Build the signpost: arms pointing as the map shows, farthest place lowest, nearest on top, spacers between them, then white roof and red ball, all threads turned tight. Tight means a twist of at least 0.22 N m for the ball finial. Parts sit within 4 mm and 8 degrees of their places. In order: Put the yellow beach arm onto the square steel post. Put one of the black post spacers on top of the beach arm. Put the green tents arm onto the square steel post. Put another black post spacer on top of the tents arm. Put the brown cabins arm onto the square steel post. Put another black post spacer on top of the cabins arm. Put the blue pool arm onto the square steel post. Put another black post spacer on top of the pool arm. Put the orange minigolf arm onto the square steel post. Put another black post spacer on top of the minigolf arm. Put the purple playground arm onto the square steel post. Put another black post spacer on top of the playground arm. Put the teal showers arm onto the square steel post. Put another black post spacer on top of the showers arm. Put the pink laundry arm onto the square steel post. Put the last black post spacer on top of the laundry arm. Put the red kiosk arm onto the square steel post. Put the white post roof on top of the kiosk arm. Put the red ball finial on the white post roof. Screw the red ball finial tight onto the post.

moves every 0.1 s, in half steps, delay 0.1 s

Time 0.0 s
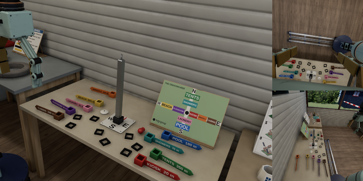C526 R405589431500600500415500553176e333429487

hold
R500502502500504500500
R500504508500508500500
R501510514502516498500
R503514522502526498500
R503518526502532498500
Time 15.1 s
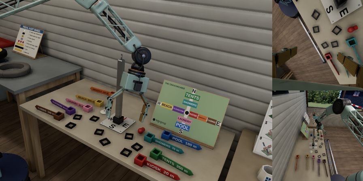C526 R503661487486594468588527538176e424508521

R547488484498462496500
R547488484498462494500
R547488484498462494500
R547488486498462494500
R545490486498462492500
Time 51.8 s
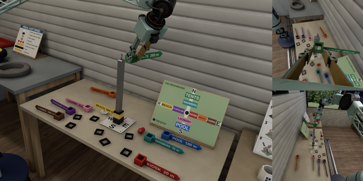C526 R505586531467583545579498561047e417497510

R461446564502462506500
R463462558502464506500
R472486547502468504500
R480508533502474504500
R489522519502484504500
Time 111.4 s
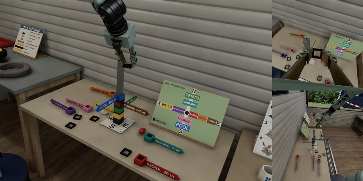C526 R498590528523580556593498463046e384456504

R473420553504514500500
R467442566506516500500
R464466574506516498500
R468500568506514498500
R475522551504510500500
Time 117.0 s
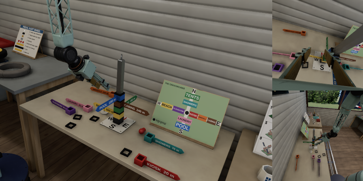C526 R460650559545573552584484449066e401472517

R489536602502494506500
R495538602502494506500
R501540600502494506500
R505544598504494506500
R509546599504494508500
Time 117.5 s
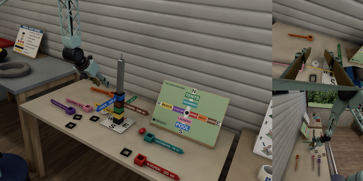C526 R458661589538575555588489454066e409482544

R511548595502496508500
R515550593502496506500
R517556591502496506500
R520560585502496506500
R518560581502498506500
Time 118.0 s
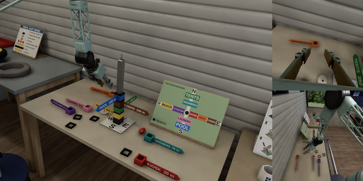C526 R461675615529576557591497458066e415496564

R517560565502498504500
R514554547
R511540527502500500500
R505526512
R504510502
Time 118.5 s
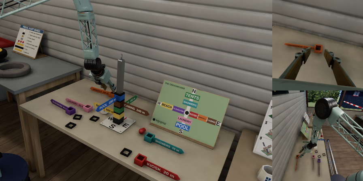C526 R465689629525577558591500460066e419508572

hold
hold
hold
R502510502
R504520506
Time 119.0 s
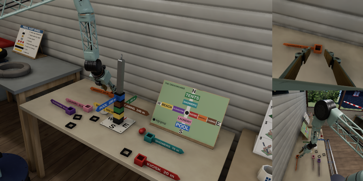C526 R465690629526577559591500459066e420510573

R505532510
R507536510
R507540510
R505538512
R502528508500502498500
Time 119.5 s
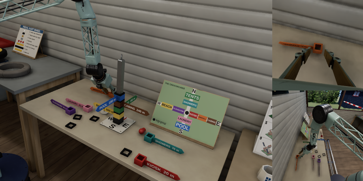C526 R467699632526577559591501460066e423520576

R504516506
R502506502
hold
hold
R500500500500500500468
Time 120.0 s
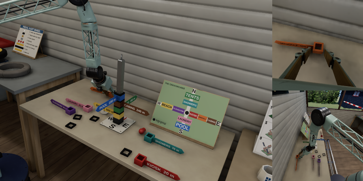C526 R467702633527577559591500459066e423522577

hold
hold
hold
hold
hold
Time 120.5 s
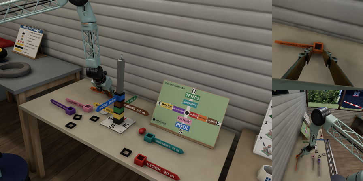C526 R467702633527577559591500459047e423522577

hold
hold
R500488496500494500500
R497474490498488500500
R493448484498478500500
R491428476498470500500
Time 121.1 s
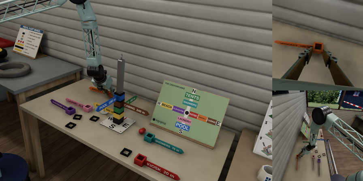C526 R467699632523577559594499465047e423520575

R488418467496464500500
R488414465496462500500
R488414465496462498500
R488412463496462498500
R488412465496462498500
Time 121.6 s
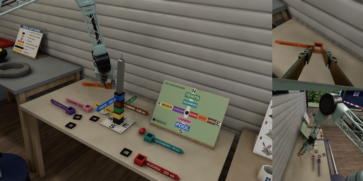C526 R463675622503580560600495501047e416498562

R488414465496462498500
R490414463496462498500
R490412463496462498500
R488412465498462498500
R488412465498462496500
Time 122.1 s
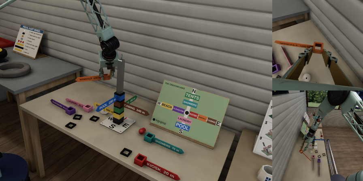C526 R460652613486583554593493536047e408483555

R490410463498462496500
R488410463498462498500
R490410463498460500500
R492412464500460500500
R494414466500462500500
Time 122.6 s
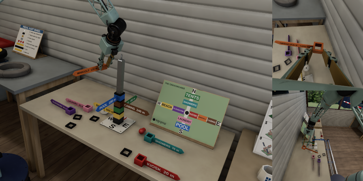C526 R458628602471585544574491566047e400472552

R496416466502462500500
R498418466500460500500
R500422464500460502500
R502426466500462504500
R506430466502462504500
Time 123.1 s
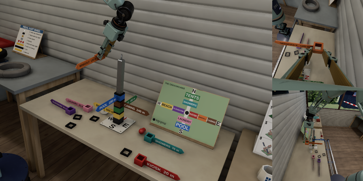C526 R457606593458585532546490588047e397467551

R510434468500462504500
R514440469500462504500
R518446469500460506500
R520452469498460506500
R524458469498462506500
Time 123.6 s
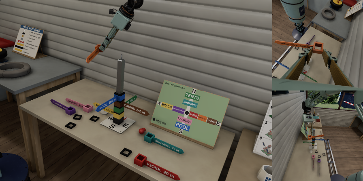C526 R462591584448584514513491599047e399471553

R524462469498462506500
R528468467498462506500
R530472469496462506500
R534474470496460506500
R533478472494460506500
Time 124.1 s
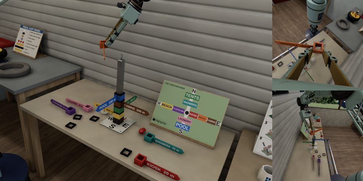C526 R470582575444582493478493597047e406480558

R533480472494462504500
R535484472494462504500
R536484470494462504500
R537488472492460504500
R539492472492460504500
